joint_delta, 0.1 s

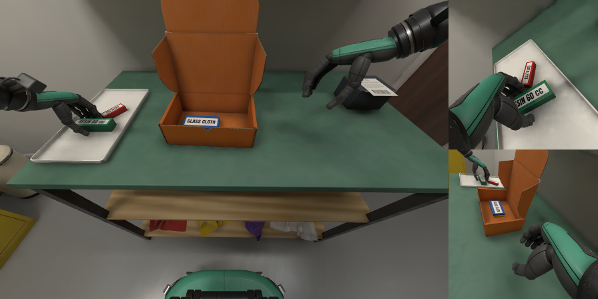R joints 87 66 -49 96 113 -78 -9, 542 -228 950, -20 30 -93, 71 70 7, 45, tips 15 17 124, 21 77 125, 4 76 125, -12 77 122, -28 80 109. L joints -27 94 44 103 87 -50 19, 572 414 840, 3 -11 -99, -100 1 -3, 48, tips 15 -15 124, 21 -78 126, 4 -77 125, -13 -77 122, -27 -79 109. Torso joints 121. Base. Head 0 33. Camera 216 0 1146, 64 0 -77, 0 -100 0

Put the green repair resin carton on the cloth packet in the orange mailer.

Rt500500500i501500500m500501500r500500500l500500500 L500500500500500500501491t501492499i500505499m500502500r500500500l500500500 B500500500
